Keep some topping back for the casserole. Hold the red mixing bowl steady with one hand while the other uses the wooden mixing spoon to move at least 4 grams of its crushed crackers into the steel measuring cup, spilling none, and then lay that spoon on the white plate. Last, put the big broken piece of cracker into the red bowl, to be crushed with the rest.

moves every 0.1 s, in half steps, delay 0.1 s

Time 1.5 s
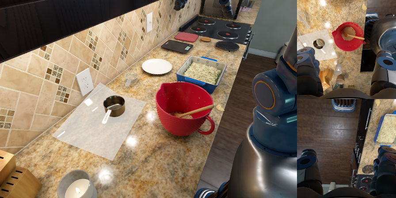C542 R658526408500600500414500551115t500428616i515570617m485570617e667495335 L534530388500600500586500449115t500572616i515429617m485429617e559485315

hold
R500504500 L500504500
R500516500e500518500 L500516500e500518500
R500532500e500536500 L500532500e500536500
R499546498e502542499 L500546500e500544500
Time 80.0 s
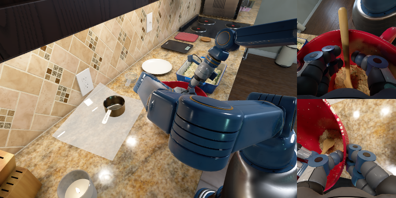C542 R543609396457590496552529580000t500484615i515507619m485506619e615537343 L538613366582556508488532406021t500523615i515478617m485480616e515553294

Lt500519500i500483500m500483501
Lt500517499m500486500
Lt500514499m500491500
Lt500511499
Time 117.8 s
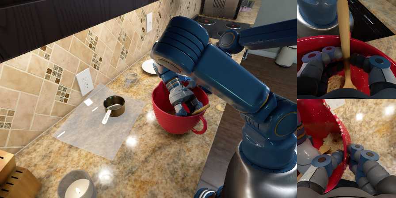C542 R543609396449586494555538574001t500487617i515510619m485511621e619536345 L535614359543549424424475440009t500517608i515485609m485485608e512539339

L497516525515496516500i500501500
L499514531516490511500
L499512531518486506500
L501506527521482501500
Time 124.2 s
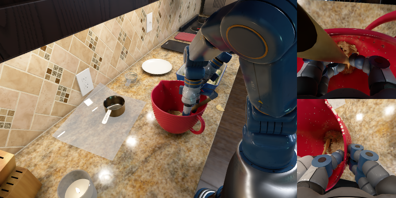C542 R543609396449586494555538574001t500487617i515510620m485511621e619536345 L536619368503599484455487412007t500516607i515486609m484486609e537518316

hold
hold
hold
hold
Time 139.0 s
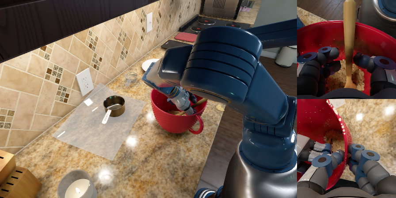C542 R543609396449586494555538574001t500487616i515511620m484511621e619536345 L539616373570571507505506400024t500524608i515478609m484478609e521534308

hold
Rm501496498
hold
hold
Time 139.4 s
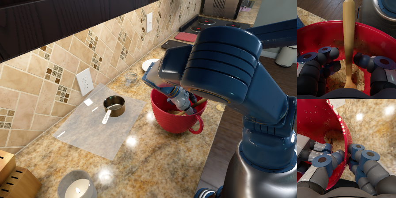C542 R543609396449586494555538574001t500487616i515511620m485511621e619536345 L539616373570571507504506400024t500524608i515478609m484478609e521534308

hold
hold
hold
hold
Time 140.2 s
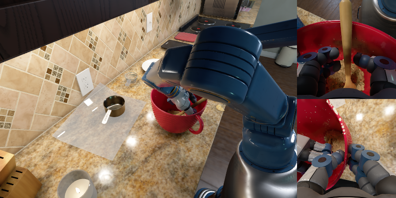C542 R543609396449586494555538574001t500487616i515511620m485511620e619536345 L539616373570571507504506400024t500524608i515478609m484478609e521534308

hold
hold
hold
hold
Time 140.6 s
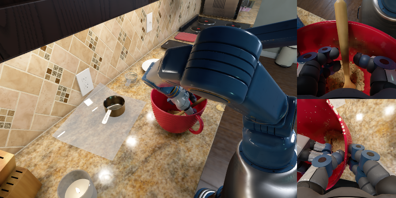C542 R543609396449586494555538574001t500487616i515511620m485511620e619536345 L539616373570571507504506400024t500524608i515478609m484478609e521534308

hold
hold
hold
hold
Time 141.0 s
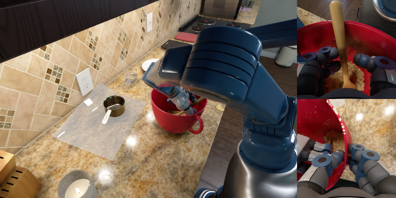C542 R543609396449586494555538574001t500487616i515511620m485511620e619536345 L539616373570571507504506400024t500524608i515478609m484478609e521534308

hold
hold
hold
hold
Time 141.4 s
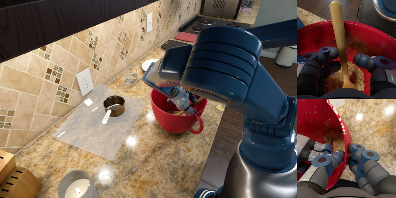C542 R543609396449586494555538574001t500487616i515511620m485511620e619536345 L539616373570571507504506400024t500524608i515478609m484478609e521534308

hold
hold
hold
hold
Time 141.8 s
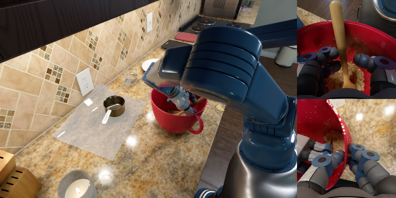C542 R543609396449586494555538574001t500487616i515511620m485511620e619536345 L539616373570571507504506400024t500524608i515478609m484478609e521534308

hold
hold
hold
hold
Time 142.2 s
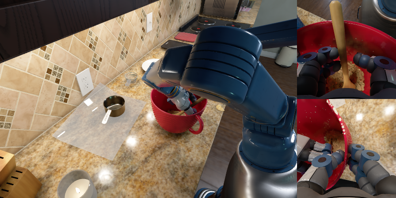C542 R543609396449586494555538574001t500487616i515511620m485511620e619536345 L539616373570571507504506400024t500524608i515478609m484478609e521534308

hold
hold
hold
hold
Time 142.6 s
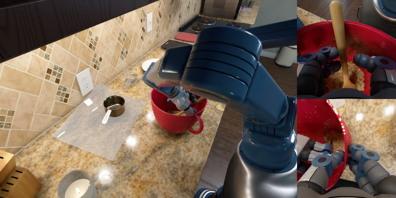C542 R543609396449586494555538574001t500487616i515511620m485511620e619536345 L539616373570571507504506400024t500524608i515478609m484478609e521534308

hold
hold
hold
hold
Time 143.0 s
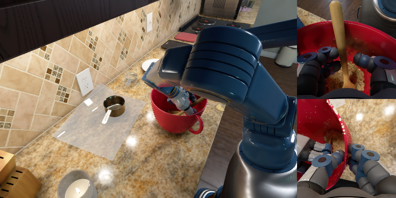C542 R543609396449586494555538574001t500487616i515511620m485511620e619536345 L539616373570571507504506400024t500524608i515478609m484478609e521534308

hold
hold
hold
hold
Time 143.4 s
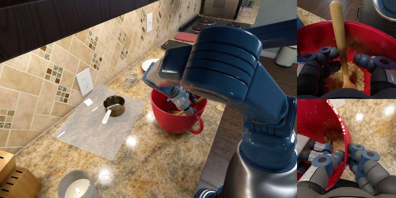C542 R543609396449586494555538574001t500487616i515511620m485511620e619536345 L539616373570571507504506400024t500524608i515478609m484478609e521534308

hold
hold
hold
hold
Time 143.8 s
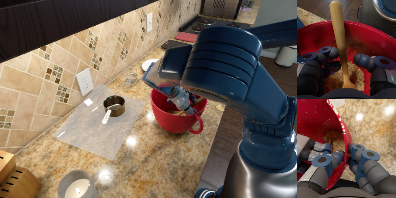C542 R543609396449586494555538574001t500487616i515511620m485511620e619536345 L539616373570571507504506400024t500524608i515478609m484478609e521534308

hold
hold
hold
hold
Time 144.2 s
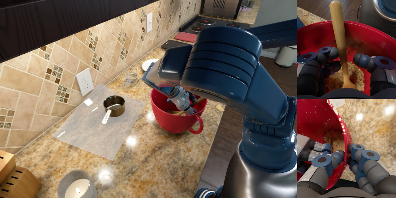C542 R543609396449586494555538574001t500487616i515511620m485511620e619536345 L539616373570571507504506400024t500524608i515478609m484478609e521534308

hold
hold
hold
hold
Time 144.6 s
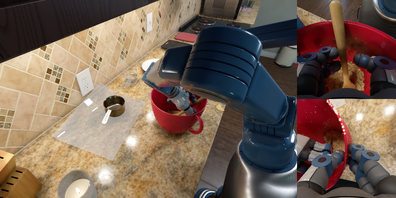C542 R543609396449586494555538574001t500487616i515511620m485511620e619536345 L539616373570571507504506400024t500524608i515478609m484478609e521534308

hold
hold
hold
hold
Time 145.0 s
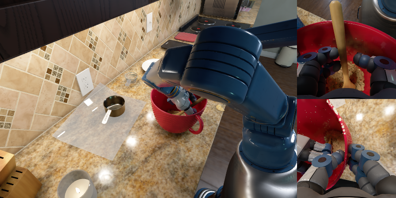C542 R543609396449586494555538574001t500487616i515511620m485511620e619536345 L539616373570571507504506400024t500524608i515478609m484478609e521534308

hold
hold
hold
hold
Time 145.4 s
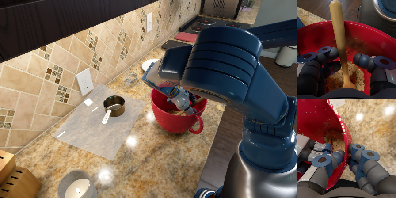C542 R543609396449586494555538574001t500487616i515511620m485511620e619536345 L539616373570571507504506400024t500524608i515478609m484478609e521534308

hold
hold
hold
hold
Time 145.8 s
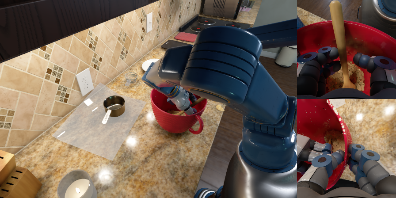C542 R543609396449586494555538574001t500487616i515511620m485511620e619536345 L539616373570571507504506400024t500524608i515478609m484478609e521534308

hold
hold
hold
hold
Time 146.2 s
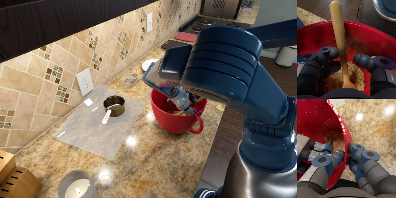C542 R543609396449586494555538574001t500487616i515511620m485511620e619536345 L539616373570571507504506400024t500524608i515478609m484478609e521534308

hold
hold
hold
hold
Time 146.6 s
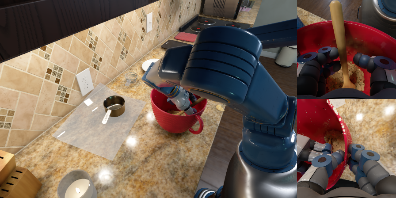C542 R543609396449586494555538574001t500487616i515511620m485511620e619536345 L539616373570571507504506400024t500524608i515478609m484478609e521534308

hold
hold
hold
hold
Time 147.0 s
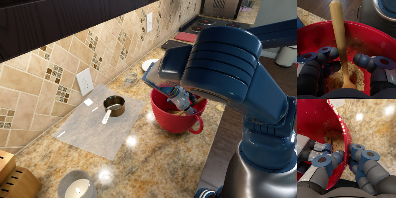C542 R543609396449586494555538574001t500487616i515511620m485511620e619536345 L539616373570571507504506400024t500524608i515478609m484478609e521534308

Rm499495498
hold
hold
hold
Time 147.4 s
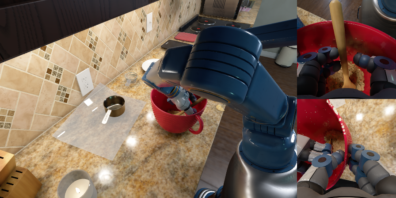C542 R543609396449586494555538574001t500487616i515511620m485511621e619536345 L539616373570571507504506400024t500524608i515478609m484478609e521534308

hold
hold
hold
hold
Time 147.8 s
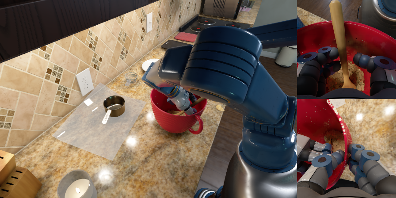C542 R543609396449586494555538574001t500487616i515511620m484511621e619536345 L539616373570571507504506400024t500524608i515478609m484478609e521534308

hold
hold
hold
hold
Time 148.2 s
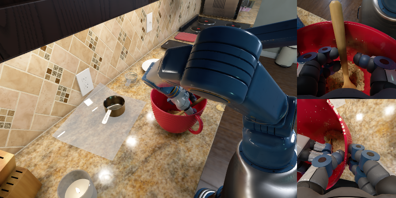C542 R543609396449586494555538574001t500487616i515511620m484511621e619536345 L539616372570571507504506400024t500524608i515478609m484478609e521534308

hold
hold
hold
hold
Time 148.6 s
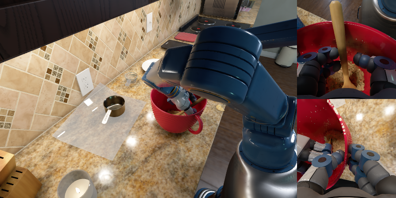C542 R543609396449586494555538574001t500487616i515511620m484511621e619536345 L539616373570571507504506400024t500524608i515478609m484478609e521534308

hold
hold
hold
L501500502504496499500
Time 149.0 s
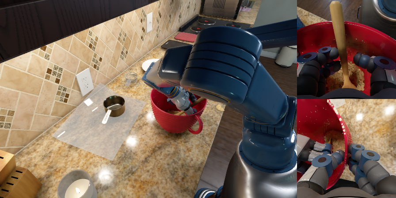C542 R543609396449586494555538574001t500487616i515511620m484511621e619536345 L539616373570571507504506400024t500524608i515478609m484478609e521534308

L500500503508490497500t500497499i500501500m500501500
Rm501496498 L498500504509486495500t500495497i500503498m500503498
L498500504514482495500t500493496i500505498m500505498
L496502505516480495500i500505498m500505498
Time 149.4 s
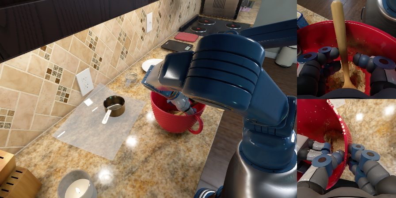C542 R543609396449586494555538574001t500487616i515511620m485511621e619536345 L539616373571569515511510401021t500522607i515479609m484479609e521536304

L496502505514482495500
L498500504511486494500t500503503i500498502m500498502
L498500504508490497500i500498502m500498502
L500500503504494499500
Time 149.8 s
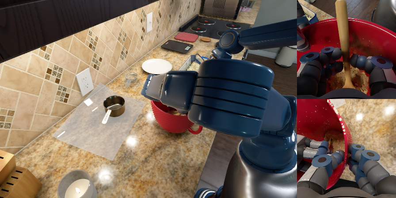C542 R543609396449586494555538574001t500487616i515511620m485511620e619536345 L538617374571564531524520405013t500518605i515482607m484483607e522540296

hold
hold
hold
hold
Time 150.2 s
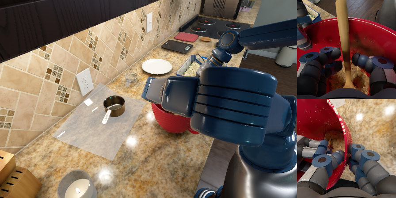C542 R543609396449586494555538574001t500487616i515511620m485511621e619536345 L538617374570563535527521406018t500521608i515481609m484481609e523541295

hold
hold
hold
hold
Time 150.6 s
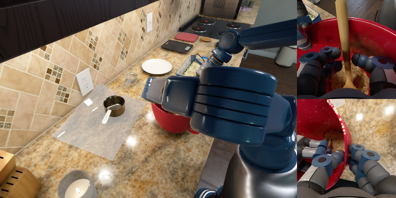C542 R543609396449586494555538574001t500487616i515511620m485511621e619536345 L538617374570563534527521406018t500521608i515481609m484481609e523541295

hold
hold
hold
hold
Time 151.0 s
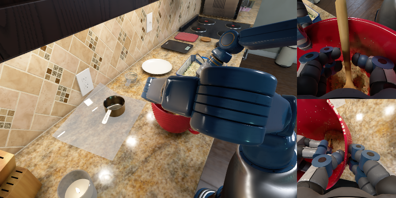C542 R543609396449586494555538574001t500487616i515511620m485511621e619536345 L538617374570563534527521406018t500521608i515481609m484481609e523541295

hold
hold
hold
hold
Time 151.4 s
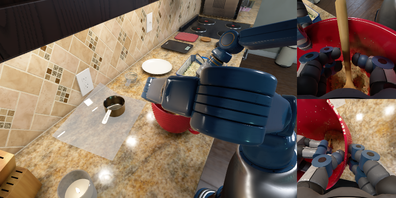C542 R543609396449586494555538574001t500487616i515511620m485511621e619536345 L538617374570563534527521406018t500521608i515481609m484481609e523541295

hold
hold
hold
hold
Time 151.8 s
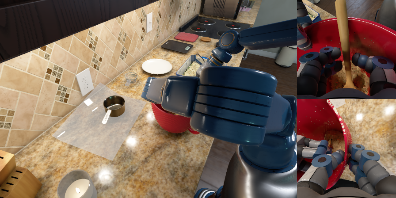C542 R543609396449586494555538574001t500487616i515511620m485511621e619536345 L538617374570563534527521406018t500521608i515481609m484481609e523541295

hold
hold
hold
hold
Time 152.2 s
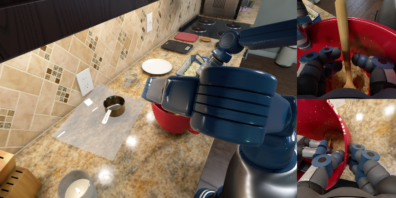C542 R543609396449586494555538574001t500487616i515511620m485511621e619536345 L538617374570563534527521406018t500521608i515481609m484481609e523541295

hold
hold
hold
hold
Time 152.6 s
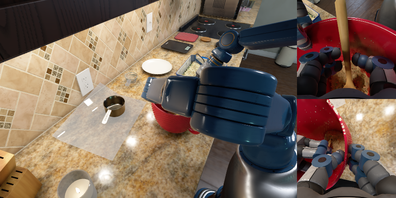C542 R543609396449586494555538574001t500487616i515511620m485511621e619536345 L538617374570563534527521406018t500521608i515481609m484481609e523541295

hold
hold
hold
hold
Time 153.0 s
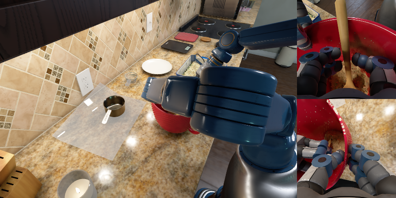C542 R543609396449586494555538574001t500487616i515511620m485511621e619536345 L538617374570563534527521406018t500521608i515481609m484481609e523541295

hold
hold
hold
hold
